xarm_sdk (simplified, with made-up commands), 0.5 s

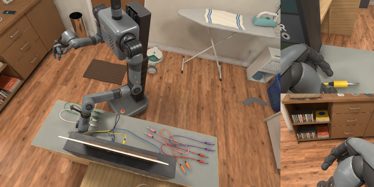R 484 -254 169, 46 30 -83, 32 -93 -16, 11, tips 17 27 124, 25 65 125, 6 44 75, -13 40 67. L 593 335 47, 48 -28 -83, -32 -94 13, 12, tips 16 -27 124, 25 -66 125, 6 -44 75, -13 -41 67. Base. Camera 456 823 1076, -32 -41 -85, -83 56 5
right.set_servo_cartesian([483.9, -254.2, 168.8, -169.4, -32.0, 13.5])
right.set_gripper_position(101)
right.move_thumb(17.1, 26.8, 123.7)
right.move_index(25.2, 65.4, 124.8)
right.move_middle(5.6, 43.9, 74.6)
right.move_ring(-13.1, 40.2, 66.7)
left.set_servo_cartesian([592.5, 334.9, 47.1, 170.9, -32.9, -13.8])
left.set_gripper_position(102)
left.move_thumb(16.5, -26.8, 123.7)
left.move_index(25.2, -65.7, 124.8)
left.move_middle(5.6, -44.0, 74.6)
left.move_ring(-13.1, -40.6, 66.8)
base.move(0.0, 0.0, 0.0)

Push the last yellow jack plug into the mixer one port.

right.set_servo_cartesian([483.6, -254.2, 169.2, -169.4, -32.1, 13.5])
right.set_gripper_position(98)
right.move_thumb(17.0, 26.5, 123.8)
right.move_index(25.4, 65.3, 124.8)
right.move_middle(5.6, 43.8, 74.1)
right.move_ring(-13.2, 40.0, 66.6)
left.set_servo_cartesian([597.5, 339.3, 39.4, 170.9, -32.8, -14.8])
left.set_gripper_position(94)
left.move_thumb(17.0, -27.6, 123.9)
left.move_index(25.3, -64.6, 124.7)
left.move_middle(5.6, -44.1, 74.3)
left.move_ring(-13.2, -40.6, 66.9)
